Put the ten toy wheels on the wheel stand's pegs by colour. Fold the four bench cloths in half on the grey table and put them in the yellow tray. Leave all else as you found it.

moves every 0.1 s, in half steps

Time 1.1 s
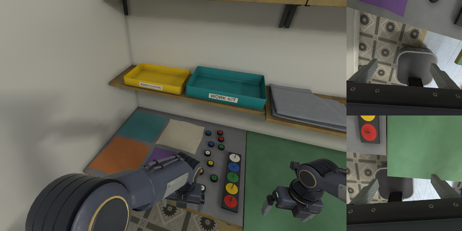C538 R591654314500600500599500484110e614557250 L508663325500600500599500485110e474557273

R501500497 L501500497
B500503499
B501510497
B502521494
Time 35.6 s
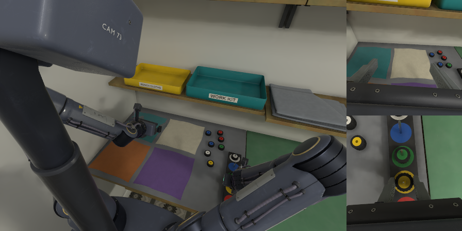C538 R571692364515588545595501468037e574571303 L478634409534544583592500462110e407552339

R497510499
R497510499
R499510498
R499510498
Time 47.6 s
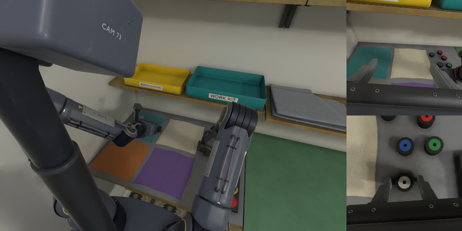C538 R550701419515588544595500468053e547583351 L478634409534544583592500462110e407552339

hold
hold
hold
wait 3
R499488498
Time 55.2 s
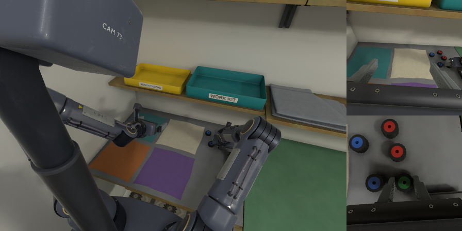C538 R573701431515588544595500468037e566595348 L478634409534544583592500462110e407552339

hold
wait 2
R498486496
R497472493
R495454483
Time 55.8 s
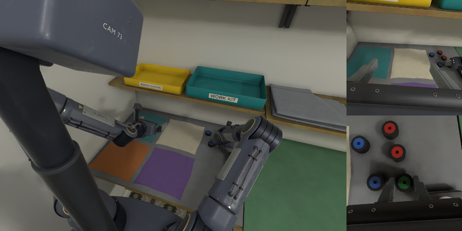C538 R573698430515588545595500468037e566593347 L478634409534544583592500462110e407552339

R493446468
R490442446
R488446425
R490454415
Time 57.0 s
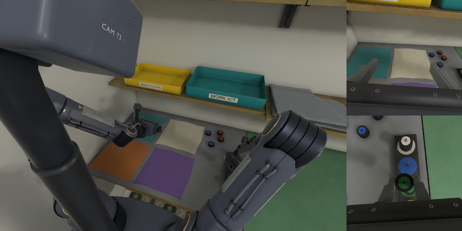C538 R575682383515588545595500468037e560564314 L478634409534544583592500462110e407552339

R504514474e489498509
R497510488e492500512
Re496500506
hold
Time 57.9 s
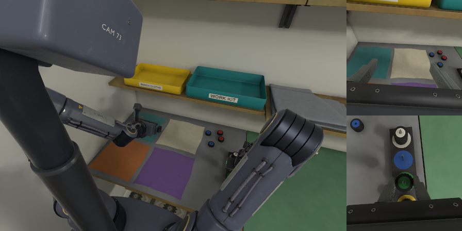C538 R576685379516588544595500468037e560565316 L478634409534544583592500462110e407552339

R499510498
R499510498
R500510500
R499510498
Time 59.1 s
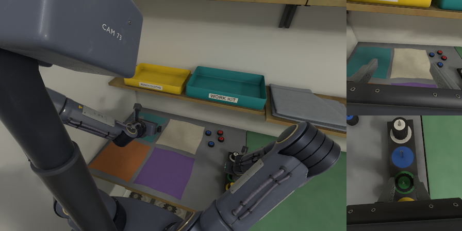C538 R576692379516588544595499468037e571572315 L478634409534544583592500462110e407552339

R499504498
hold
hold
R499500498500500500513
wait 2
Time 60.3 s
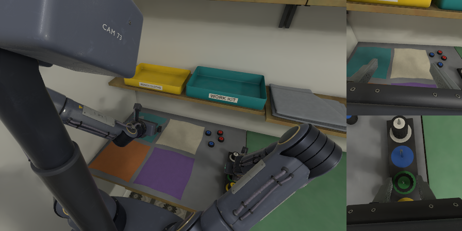C538 R576693379515588544595500468050e572573314 L478634409534544583592500462110e407552339

R497478499
R497472503
R496472506498500501500
R497472508
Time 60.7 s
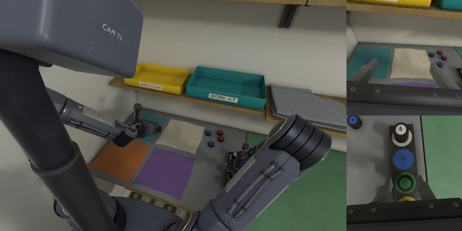C538 R576687380515589544595500468050e565568316 L478634409534544583592500462110e407552339

R496470510
R488478533502500499500e481494512
R478490561e510514520
R473502574e515526535
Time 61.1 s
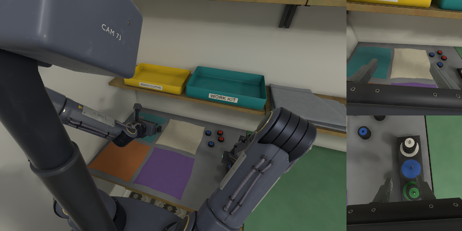C538 R573684390515588544595500468050e560566320 L478634409534544583592500462110e407552339

R469502580e507526547
R469502580e501528549
R470502580e499530550
R469506582e497534551
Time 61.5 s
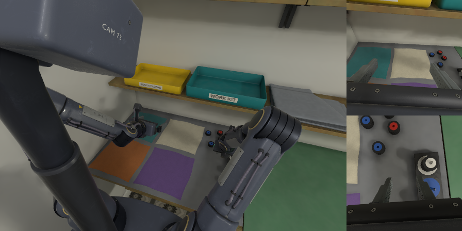C538 R566685407515588544595500468050e560572330 L478634409534544583592500462110e407552339

R470506580501500502500e497536551
R472510579
R476516577
R478526576
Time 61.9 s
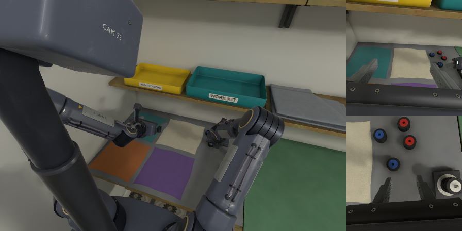C538 R561689424514589544595500468050e559580341 L478634409534544583592500462110e407552339

R481534573
R486540560
R491546541
R498540520
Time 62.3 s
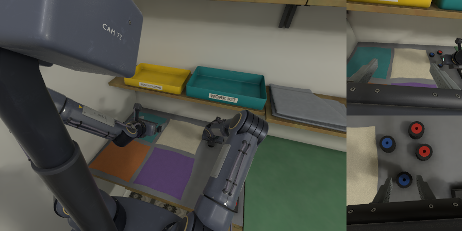C538 R558698436514589544595500468050e557592352 L478634409534544583592500462110e407552339

R500530506
R500516500
hold
hold
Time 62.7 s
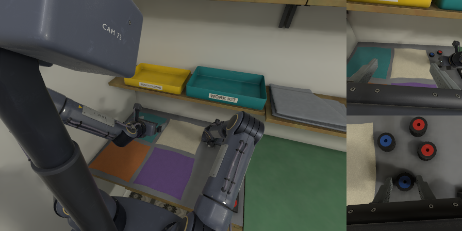C538 R558701437514588544595500468050e556595354 L478634409534544583592500462110e407552339

hold
R501498497500500500478
hold
hold
hold
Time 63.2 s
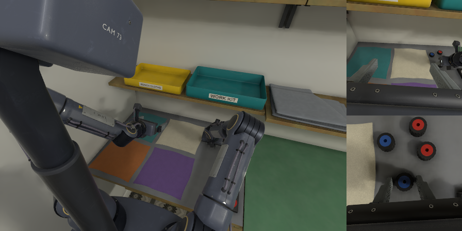C538 R558701436514588544595500468041e557595354 L478634409534544583592500462110e407552339

hold
hold
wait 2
R500488496
R501476491
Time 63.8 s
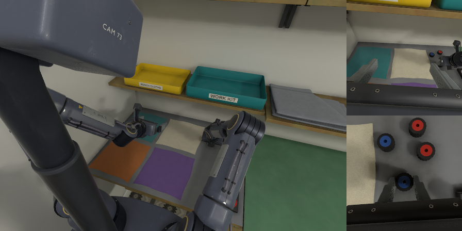C538 R559700436514588544595500468036e557594354 L478634409534544583592500462110e407552339

R505462481
R512454467
R524452449
R533456439
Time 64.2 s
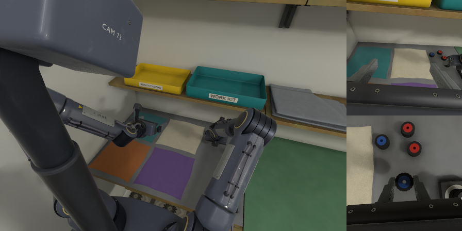C538 R562691428514588545595501468036e559586346 L478634409534544583592500462110e407552339

R536458435e528460438
R537458433e529462434
R539464427e525464435
R538474425e521468437
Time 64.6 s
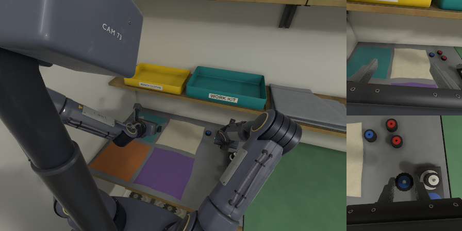C538 R571683413514588545595501468036e564577333 L478634409534544583592500462110e407552339

R540486425
R540496425
R536500431
R530502442
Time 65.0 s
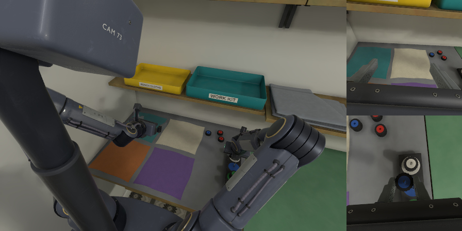C538 R579682398514588544595501468036e568572321 L478634409534544583592500462110e407552339

R520508459
R510514476
hold
hold
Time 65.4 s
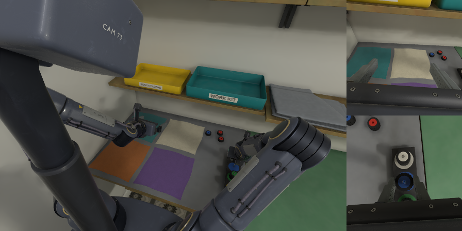C538 R581684394514588544595501468036e568572318 L478634409534544583592500462110e407552339

hold
R499498498
R499502498
R499504498
R499508498
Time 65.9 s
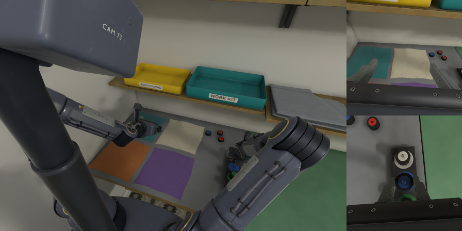C538 R581685394514589544595501468036e568572319 L478634409534544583592500462110e407552339

R499510498
R497510499
R499510498
R499510498
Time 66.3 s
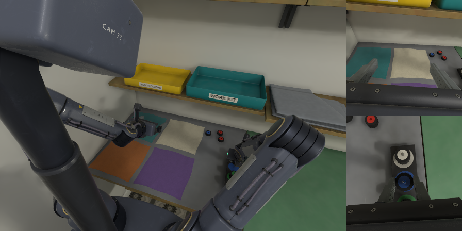C538 R581687394514589544595501468036e568572321 L478634409534544583592500462110e407552339

R499508498
R497508499
R497510499
R499510498
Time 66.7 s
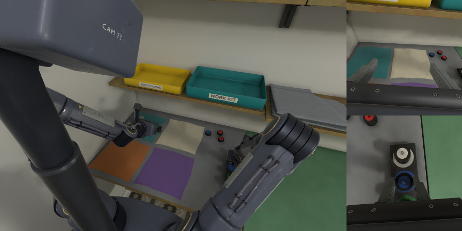C538 R581690394514589544595501468036e567573323 L478634409534544583592500462110e407552339

R499510498
R499510498
R499510498
R497510499
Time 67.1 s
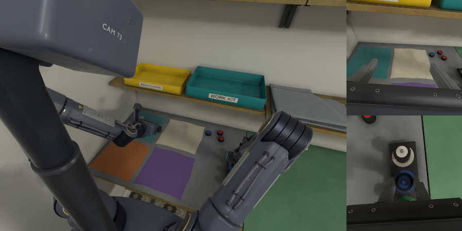C538 R581692394514588544595501468036e566574326 L478634409534544583592500462110e407552339

R499510498
R499510498
R499510498
R497510499
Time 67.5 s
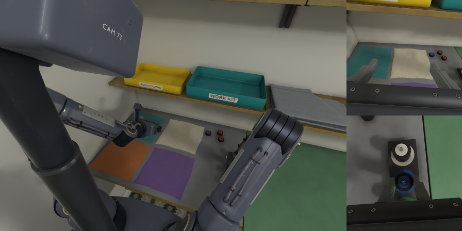C538 R581695394514588544595501468036e563574330 L478634409534544583592500462110e407552339

R499510498
R500508500499502498500
R500506500
hold
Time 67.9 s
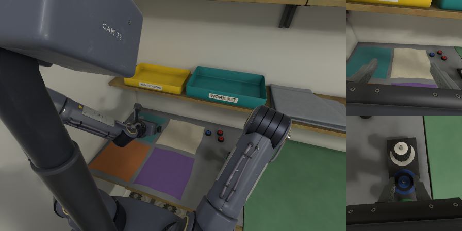C538 R581697394515589544595500468036e559575335 L478634409534544583592500462110e407552339

hold
R499498498500500500512
hold
hold
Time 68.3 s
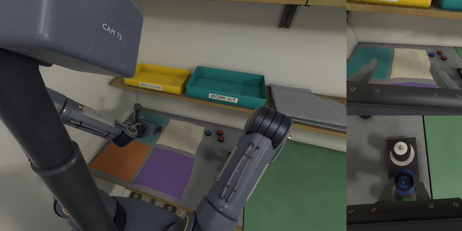C538 R581697394515589544595500467036e560575335 L478634409534544583592500462110e407552339

hold
hold
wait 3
R497490497
R497476497e541498453
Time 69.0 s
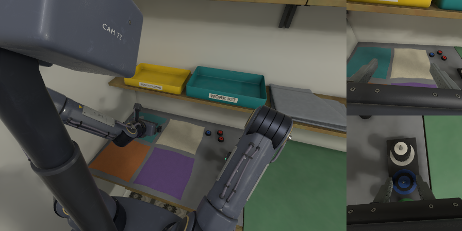C538 R581696394515589544595500467048e560575334 L478634409534544583592500462110e407552339

R497456499
R498442505502500499500
R481448527504498500500
R463466552508498499500
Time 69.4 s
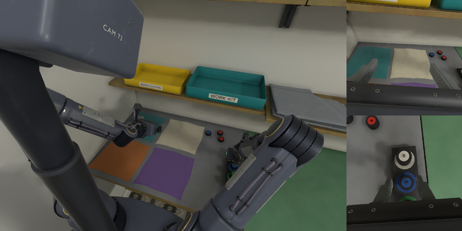C538 R580686396515588545595500468048e567573322 L478634409534544583592500462110e407552339

R452484568509500496500
R450498571509500496500e445502566
R449504575511500495500e443510571
R453506574509500496500e447516565
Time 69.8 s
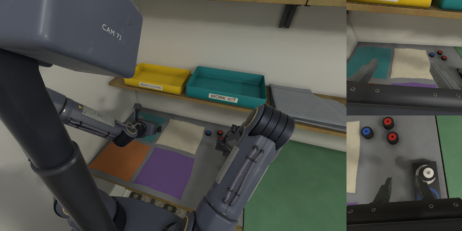C538 R570685411517584551595500468048e557573334 L478634409534544583593500462110e407552339

R456510575508500499500e458524561
R461516577506500500500e474536557
R469522576e489546552
R472526577e499554550
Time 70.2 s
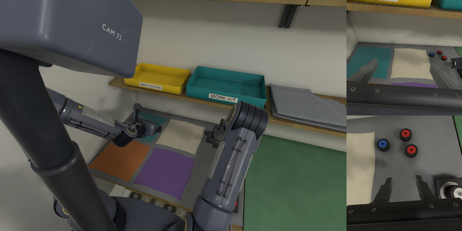C538 R561689428518582554595500468048e551580346 L478634409534544583592500462110e407552339

R475528575e503558549
R475528575e502562547
R479530578e504572546
R488528579e506576541
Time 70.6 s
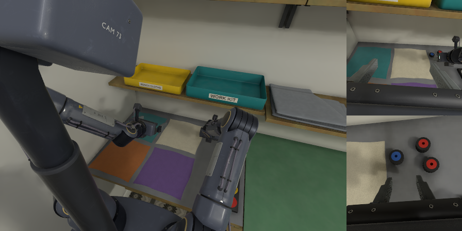C538 R556695445518582554595500468048e552593356 L478634409534544583592500462110e407552339

R499522570e509574533
R509518559e511568526
R513512542502500499500e507552517
R512506530
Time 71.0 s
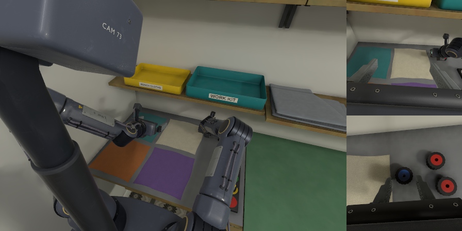C538 R557700458518582554595500468048e553607362 L478634409534544583592500462110e407552339

R505500513
hold
R499498498
hold
R499498498500500500480
hold
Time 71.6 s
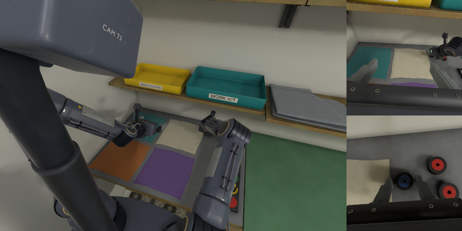C538 R558700460518582554595500468048e553609363 L478634409534544583592500462110e407552339

hold
hold
hold
hold
hold
R499498498500500500490
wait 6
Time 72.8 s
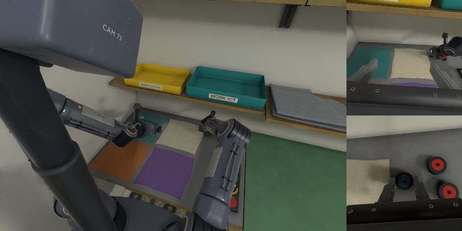C538 R558700460518582554595500468036e553609363 L478634409534544583592500462110e407552339

R498492490
R498484479
R500474463
R504472448
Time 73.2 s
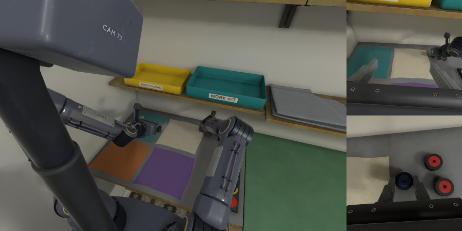C538 R558698456518582554595500468036e554604360 L478634409534544583592500462110e407552339

R513468434
R522468424
R525470420
R525472420
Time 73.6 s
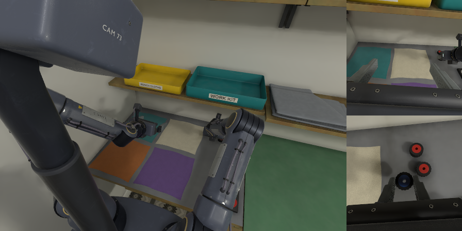C538 R562691441518582555595500468036e555589352 L478634409534544583592500462110e407552339

R525470420e508444451
R525470420e507448449
R528472421e505452450
R526474422e501456452
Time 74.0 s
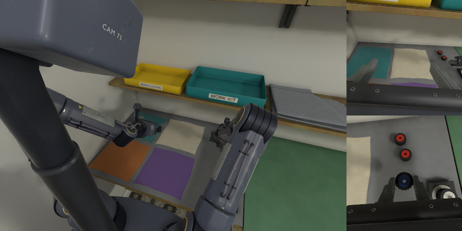C538 R567685424518582555595500468036e555577341 L478634409534544583592500462110e407552339

R530480420e500460452
R531488420e510470450
R535494418e535482440
R537496417e551490431
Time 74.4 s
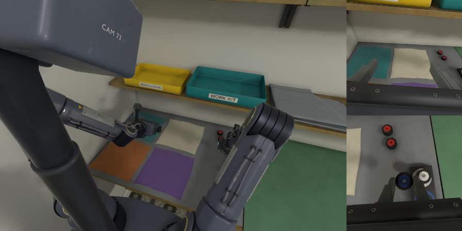C538 R574682407518582554595500468036e559571329 L478634409534544583592500462110e407552339

R534498425e548496434
R527500439e538500445
R518508460e529506466
R510512478
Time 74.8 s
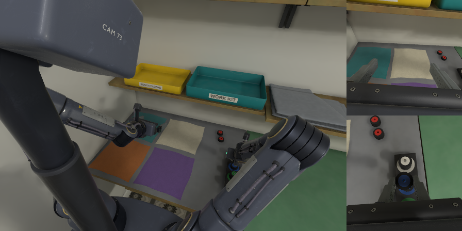C538 R581682395518582554595500468036e567570317 L478634409534544583592500462110e407552339

hold
R498502496
hold
hold
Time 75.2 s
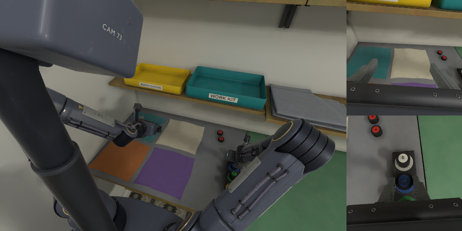C538 R581684393518582554595500468036e569571316 L478634409534544583592500462110e407552339

hold
R500502500
R500506500
R500510500
R498510501
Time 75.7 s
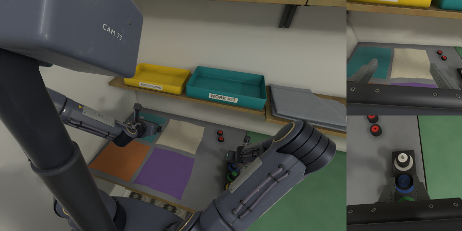C538 R581685394518582554595500468036e571573317 L478634409534544583592500462110e407552339

R499510498
R497510499
R499510498
R500510500
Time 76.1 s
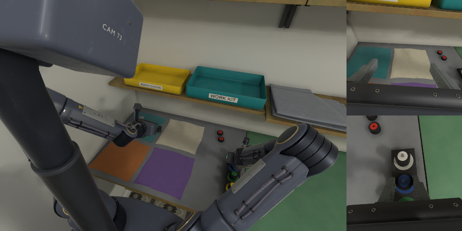C538 R581688394518582554595500468036e574575317 L478634409534544583592500462110e407552339

R497510499
R499510498
R499510498
R499508498
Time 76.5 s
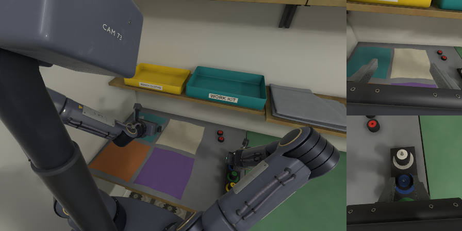C538 R581690394518582554595500468036e576578317 L478634409534544583592500462110e407552339

R497508499
R497508499
hold
hold
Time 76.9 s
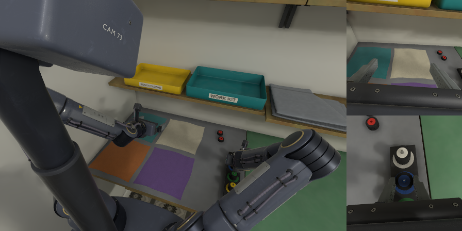C538 R581692394518582554595500468036e578580317 L478634409534544583592500462110e407552339

hold
R499498498500500500513
hold
hold
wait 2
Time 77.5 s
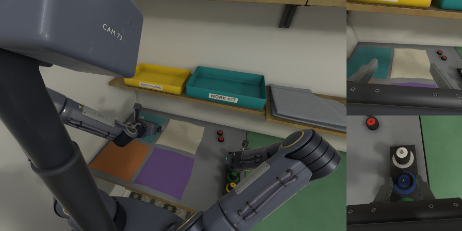C538 R581692394518582554595500468049e577580317 L478634409534544583592500462110e407552339

hold
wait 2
R500488500
R498474501
R493460509
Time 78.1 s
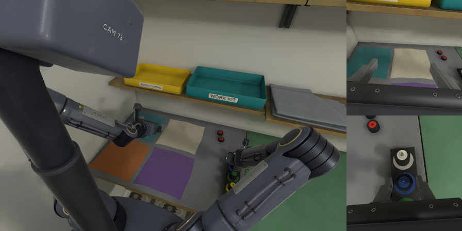C538 R581689394518582554595500468049e575577317 L478634409534544583592500462110e407552339

R485454521
R475468545e442472544
R465486567e447492565
R461502577e450506573
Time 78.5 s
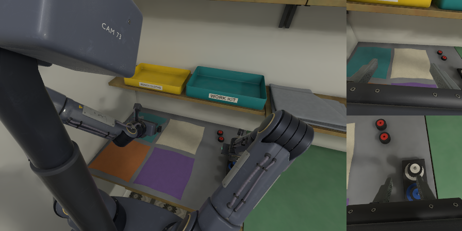C538 R576683405518582554595500468049e564572325 L478634409534544583593500462110e407552339

R462506579e448514574
R472514579e458526572
R483522579502502499500
R498534577
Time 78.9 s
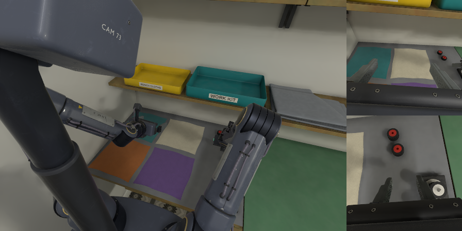C538 R570688422518582554595500468049e556577340 L478634409534544583592500462110e407552339

R508540575
R514542574
R516540574
R516534565
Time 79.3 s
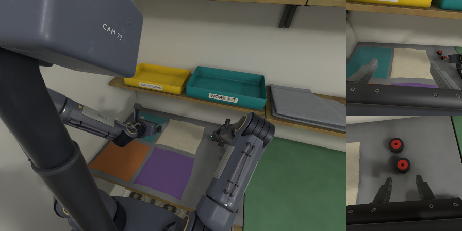C538 R573697439518582554595500468049e561592349 L478634409534544583592500462110e407552339

R518526558
R516516543
R511510526
R505504511
